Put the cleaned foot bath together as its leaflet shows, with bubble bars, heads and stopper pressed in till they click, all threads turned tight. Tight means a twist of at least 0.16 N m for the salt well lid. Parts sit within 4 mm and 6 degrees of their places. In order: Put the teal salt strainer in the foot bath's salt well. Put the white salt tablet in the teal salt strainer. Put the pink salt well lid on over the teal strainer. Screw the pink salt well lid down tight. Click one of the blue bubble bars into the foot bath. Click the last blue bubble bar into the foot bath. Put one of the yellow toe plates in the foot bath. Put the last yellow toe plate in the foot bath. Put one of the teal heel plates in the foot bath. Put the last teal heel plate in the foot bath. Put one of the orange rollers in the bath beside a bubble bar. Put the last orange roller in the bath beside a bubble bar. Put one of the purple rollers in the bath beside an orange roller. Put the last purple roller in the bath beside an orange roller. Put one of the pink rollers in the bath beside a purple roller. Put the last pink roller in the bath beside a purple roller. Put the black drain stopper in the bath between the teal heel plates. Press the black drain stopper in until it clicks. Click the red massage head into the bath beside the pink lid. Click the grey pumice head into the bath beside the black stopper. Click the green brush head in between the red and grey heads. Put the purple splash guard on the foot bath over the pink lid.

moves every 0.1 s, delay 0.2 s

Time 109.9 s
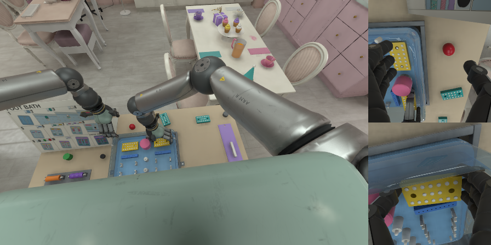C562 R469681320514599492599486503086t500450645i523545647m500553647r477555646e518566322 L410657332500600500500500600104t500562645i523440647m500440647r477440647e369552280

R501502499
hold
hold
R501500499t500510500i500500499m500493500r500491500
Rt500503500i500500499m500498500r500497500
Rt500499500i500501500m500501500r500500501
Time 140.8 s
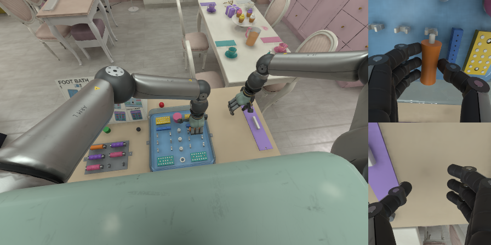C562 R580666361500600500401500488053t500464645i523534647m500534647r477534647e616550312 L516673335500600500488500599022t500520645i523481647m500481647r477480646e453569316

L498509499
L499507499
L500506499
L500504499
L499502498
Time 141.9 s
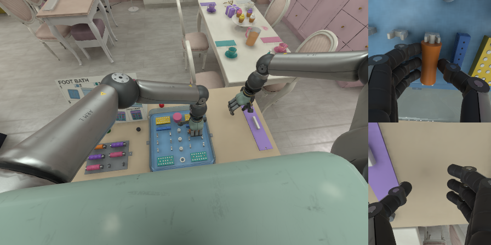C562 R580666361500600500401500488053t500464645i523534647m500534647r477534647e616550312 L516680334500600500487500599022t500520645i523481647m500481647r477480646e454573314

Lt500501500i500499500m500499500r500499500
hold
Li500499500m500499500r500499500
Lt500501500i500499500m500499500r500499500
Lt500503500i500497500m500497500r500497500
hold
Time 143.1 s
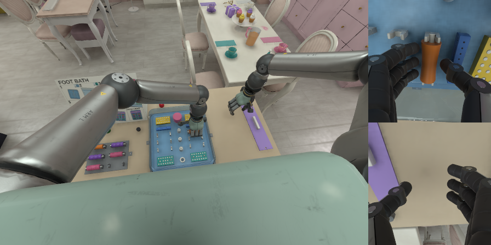C562 R580666361500600500401500488053t500464645i523534647m500534647r477534647e616550312 L516680334500600500487500599031t500525645i523476647m500476647r477476647e454573314

L479466496499500500500t500503500i500497500
L465470494498500500500
L454477492498500500500
L449484491498500499500e451485500
L447489490497500499500e452481497
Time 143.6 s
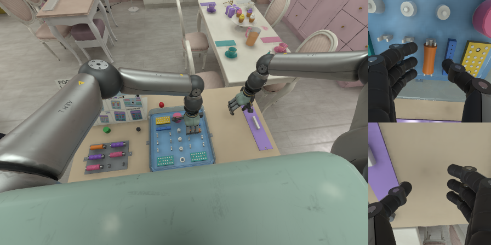C562 R580666361500600500401500488053t500464645i523534647m500534647r477534647e615550312 L507666333500600499487501599037t500528645i523474647m500474647r477474647e441564318

L448492490497500500500e454485493
L448494490497500500500e454491489
L446497490497500500500e454492486
L446498491497500500500e456494483
L447499490497501500500e459495481
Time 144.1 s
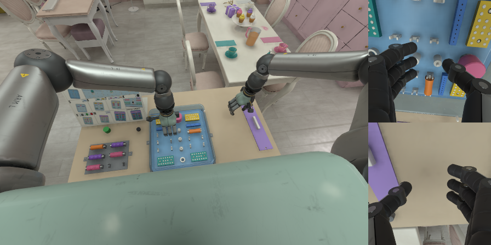C562 R580666361500600500401500488053t500464645i523534647m500534647r477534647e616550311 L479660328501600495487505599037t500528645i523473647m500473647r477473647e414557315

L446499490497501500500
L447500491497500500500
L447501491497500500500
L447502490497500499500
L448502490497500499500
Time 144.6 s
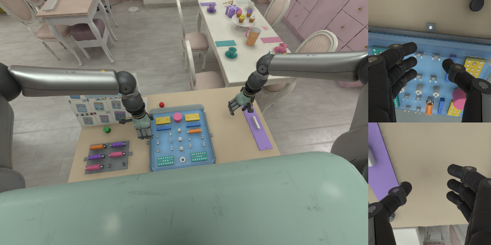C562 R580666361500600500401500488053t500464645i523534647m500534647r477534647e616551312 L450660324501599490487510599037t500528645i523473647m500473647r477473647e391553303

L447503491497500500500
L447503491
L448504491498500500500
L448505491497500500500
L447506491497500500500
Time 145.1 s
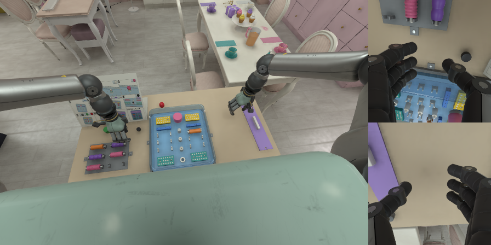C562 R581666361500600500401500488053t500464645i523534647m500534647r477534647e616551312 L418662319502599484488516598037t500528645i523473647m500473647r477473647e371552284

L448508491498500500500
L449510491498500500500
L449512491
L455517491499500500500
L463521492
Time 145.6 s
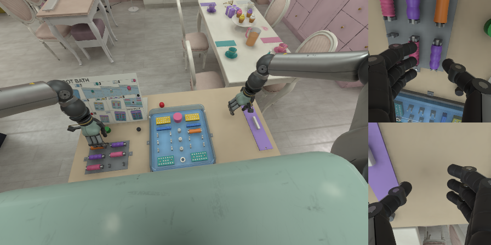C562 R581666361500600500401500488053t500464645i523534647m500534647r477534647e616551312 L392666315503598480488521597037t500528645i523473647m500473647r477473647e365553274

L476521496499500501500e504509506
L489519497e506508510
L498510500e505504508
hold
hold
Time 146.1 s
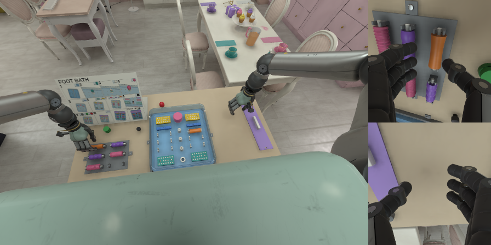C562 R581665361500600500401500488053t500464645i523534647m500534647r477534647e617550312 L375676312503597477488523597037t500528645i523473647m500473647r477473647e365556273

L500499498
hold
hold
L502499500
hold
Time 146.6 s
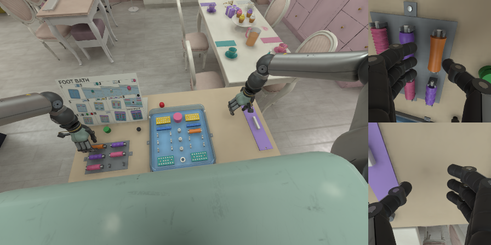C562 R581666361500600500401500488053t500464645i523534647m500534647r477534647e616551312 L374678312503597478488522597037t500528645i523473647m500473647r477473647e365557273

hold
hold
L501506501
L501513502
L501516501
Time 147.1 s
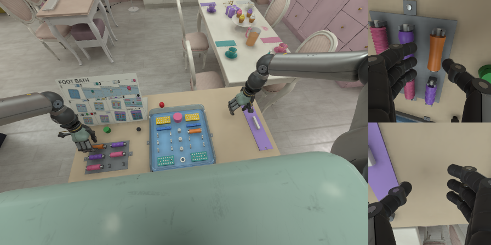C562 R581666361500600500401500488053t500464645i523534647m500534647r477534647e616551312 L375678312503597478488522597037t500528645i523473647m500473647r477473647e365557273

L500516500t500499500i500501500m500501500r500501500
L500512500
L500509499
hold
hold
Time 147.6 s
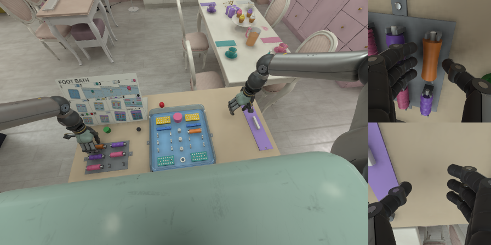C562 R581666361500600500401500488053t500464645i523534647m500534647r477534647e616551312 L375686313503597477488523597036t500528645i523474647m500474647r477474647e368562277

Lt500497500i500502500m500503500r500502500
Lt500494500i500506500m500506500r500505500
Lt500491500i500509500m500509500r500509500
Lt500494500i500506500m500506500r500507500
Lt500494500i500506500m500506500r500505500
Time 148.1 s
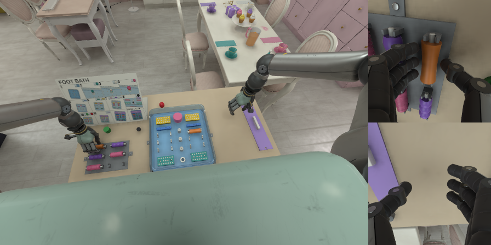C562 R581666361500600500401500488053t500464645i523534647m500534647r477534647e616551312 L375687313503597478488522597028t500524645i523478647m500478647r477477647e368562277

Lt500497499i500502499m500503499r500501499
Lt500492497i500504498m500504498r500503498
Lt500488495i500505498m500506497r500505498
Lt500488495i500506498
L501493499m500507498
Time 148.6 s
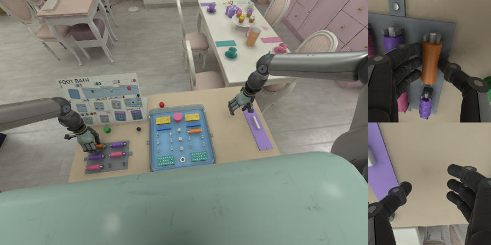C562 R581666361500600500401500488053t500464645i523534647m500534647r477534647e616551312 L375687313503597478488522597022t500521645i523481647m500481647r477481646e368562277

L501486499
L500480499r500506498
L501478499
L504477499
L508478500
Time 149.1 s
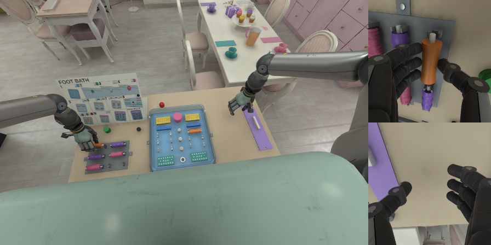C562 R581666361500600500401500488053t500464645i523534647m500534647r477534647e616551312 L375679313503598478488522597022t500520645i523481647m500481647r477481646e366558274

L521479503501500500500
L535480505502500500500
L545481507502500500500e505493510
L549484507502500500500e508495515
L550486507503500500500e510495518
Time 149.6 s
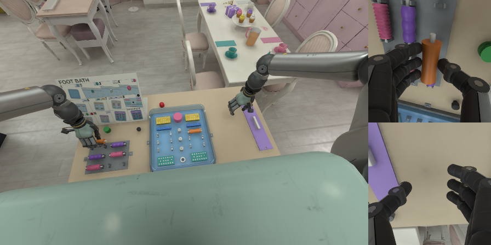C562 R581666361500600500401500488053t500464645i523534647m500534647r477534647e617550312 L387669315502598480488520597022t500520645i523481647m500481647r477481646e365554273

L552487507503500500500e512498520
L552488507503500500500e515501523
L551489507504500501500e517501524
L552489508504500500500e520499526
L551490507504500500500
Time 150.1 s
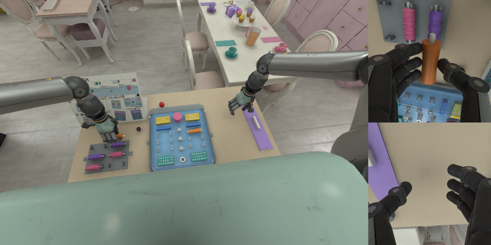C562 R581665361500600500401500488053t500464645i523534647m500534647r477534647e617550312 L415662319502599486488514598022t500520645i523481647m500481647r477481646e370552282

L551492507504500500500
L553494507504500500500
L551496508503500500500
L552498508503500500500e538503530
L550504507504500500500
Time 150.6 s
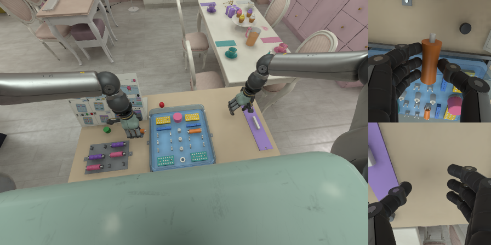C562 R581666361500600500401500488053t500464645i523534647m500534647r477534647e616551312 L443658324501600493488507599022t500520645i523481647m500481647r477481646e383553296

L549511507504500500500
L541520505503500500500
L530527504
L515528502502500500500
L505522499
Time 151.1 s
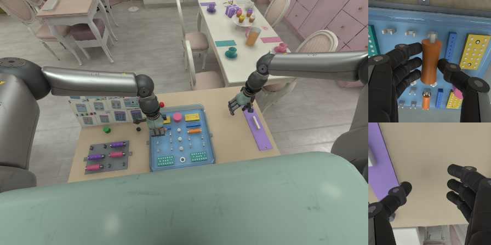C562 R580666361500600500401500488053t500464645i523534647m500534647r477534647e616550311 L470666328500600499487501599022t500520645i523481647m500481647r477481646e406561311

L500511498
L499503499
hold
hold
hold
hold
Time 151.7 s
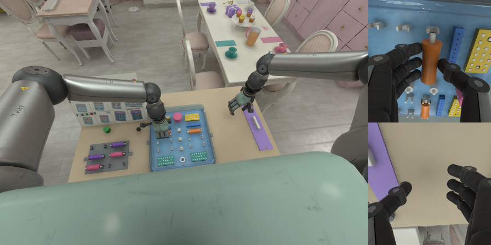C562 R580665361500600500401500488053t500464645i523534647m500534647r477534647e616550312 L472673329500600500488500599022t500520645i523481647m500481647r477481646e409565311

L498499498
hold
hold
hold
L498506500
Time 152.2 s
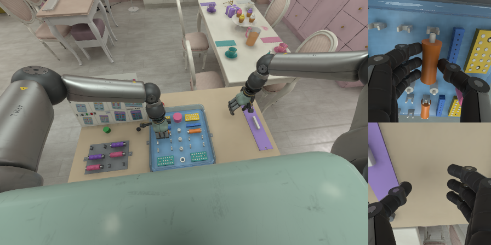C562 R580666361500600500401500488053t500464645i523534647m500534647r477534647e616550312 L471673329500600500487500599022t500520645i523481647m500481647r477481646e409565311

L498512500
L498513499
L499510499
L499508499
L499506499
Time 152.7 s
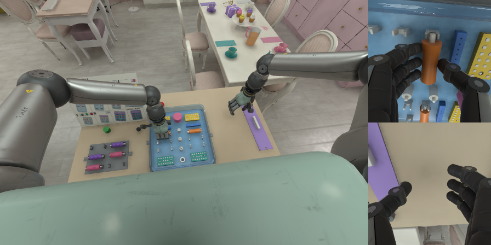C562 R580666361500600500401500488053t500464645i523534647m500534647r477534647e616550311 L471677329500600500488500599022t500520645i523481647m500481647r477481646e409568311

L499504499
L500502499
L500501499
hold
hold
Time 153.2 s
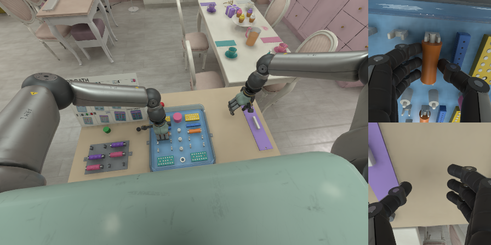C562 R580666361500600500401500488053t500464645i523534647m500534647r477534647e616550311 L471680329500600500487500599022t500520645i523481647m500481647r477481646e410570311

hold
Lt500495499i500503499m500504499r500503500
Lt500501500i500501500m500501500r500501500
Li500499500m500499500r500499500
hold
Lt500500499i500499500m500499500r500498500
Lt500501500i500498500m500498500
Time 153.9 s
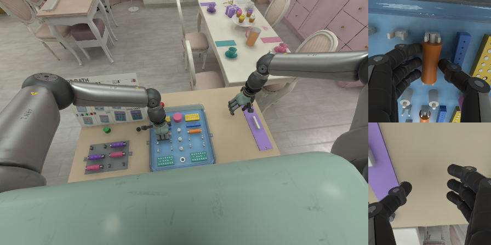C562 R580666361500600500401500488053t500464645i523534647m500534647r477534647e616550311 L471680329500600500487500599024t500522645i523481647m500480647r477480647e410570311

Lt500503500i500497500m500497500r500497500
Li500497500
Lm500497500
hold
L499495499
